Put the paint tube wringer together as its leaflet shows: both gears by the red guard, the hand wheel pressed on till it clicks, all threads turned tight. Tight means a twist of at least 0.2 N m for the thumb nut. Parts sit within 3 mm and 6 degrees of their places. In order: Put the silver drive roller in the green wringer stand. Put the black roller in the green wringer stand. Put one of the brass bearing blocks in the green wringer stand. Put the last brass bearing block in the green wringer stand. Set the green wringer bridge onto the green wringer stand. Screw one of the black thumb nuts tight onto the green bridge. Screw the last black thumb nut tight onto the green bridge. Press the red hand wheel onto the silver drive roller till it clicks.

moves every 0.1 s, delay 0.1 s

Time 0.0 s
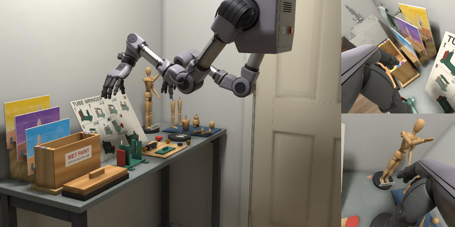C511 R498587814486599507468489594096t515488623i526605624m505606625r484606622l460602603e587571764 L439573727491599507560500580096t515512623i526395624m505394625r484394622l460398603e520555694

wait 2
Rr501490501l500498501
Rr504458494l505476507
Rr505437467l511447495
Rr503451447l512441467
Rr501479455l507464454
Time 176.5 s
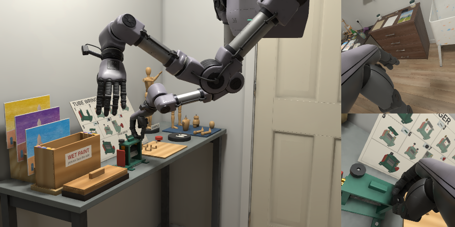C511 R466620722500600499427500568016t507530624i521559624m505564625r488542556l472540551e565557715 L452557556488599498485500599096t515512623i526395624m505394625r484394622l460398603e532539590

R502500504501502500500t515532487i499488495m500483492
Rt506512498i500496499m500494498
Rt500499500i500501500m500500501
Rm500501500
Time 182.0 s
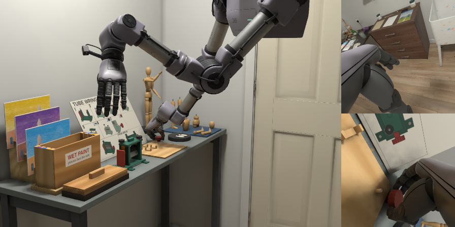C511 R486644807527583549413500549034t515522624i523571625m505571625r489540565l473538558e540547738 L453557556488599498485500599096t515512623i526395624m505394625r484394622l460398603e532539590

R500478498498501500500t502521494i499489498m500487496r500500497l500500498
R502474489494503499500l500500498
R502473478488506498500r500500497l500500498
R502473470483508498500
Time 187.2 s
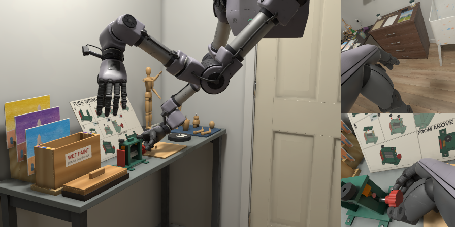C511 R469638736467554422416521550032t515522624i522569625m505570626r488543556l472540550e550543746 L453557556488599498485500599096t515512623i526395624m505394625r484394622l460398603e532539590

hold
R499500497501501500500
R498499495503501499500
R497498493503501499500
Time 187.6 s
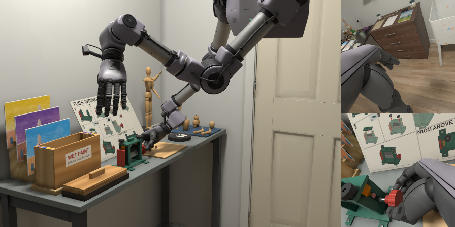C511 R469638737467554423416521551032t515522624i522569625m505570626r488543556l472540550e550543746 L453557556488599498485500599096t515512623i526395624m505394625r484394622l460398603e532539590

R496498491502501499500
R495499489
R494499487
hold
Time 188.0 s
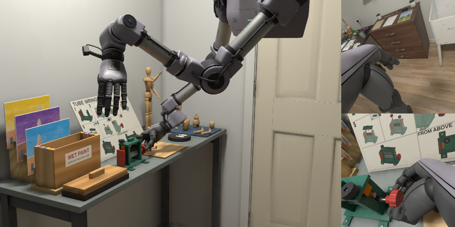C511 R469638736467558426418521553032t514523624i522569625m505570626r488543556l472540550e554542747 L453557557488599499485500599096t515512623i526395624m505394625r484394622l460398603e532539590

R494500488
Rt504521495
hold
hold
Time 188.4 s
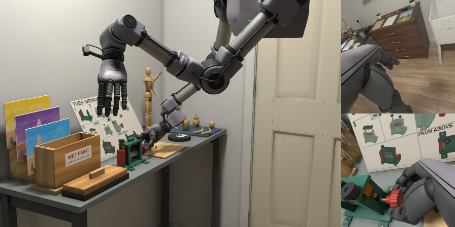C511 R469638736467558426418521553032t512523624i522569625m505571626r488543556l472540550e554542747 L453557557489599499485500599096t515512623i526395624m505394625r484394622l460398603e532539590

R497500492
R498500496
R498500496
hold
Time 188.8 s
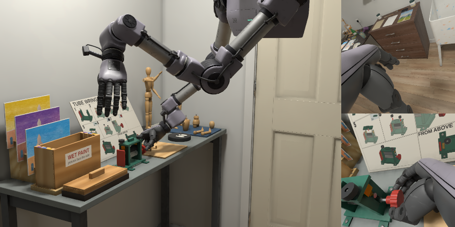C511 R469638736467558425418521553032t512523624i522569625m505571626r488543556l472540550e554542748 L453557556488599498485500599096t515512623i526395624m505394625r484394622l460398603e532539590

R498500495
hold
hold
R497500493
R496499491499501501500
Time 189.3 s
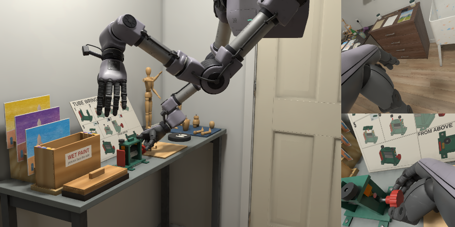C511 R469638736467558425417521552032t512523624i522569625m505571626r488543556l472540550e553542748 L453557556488599498485500599096t515512623i526395624m505394625r484394622l460398603e532539590

R496499489
R494500488
R493500486
R492499484
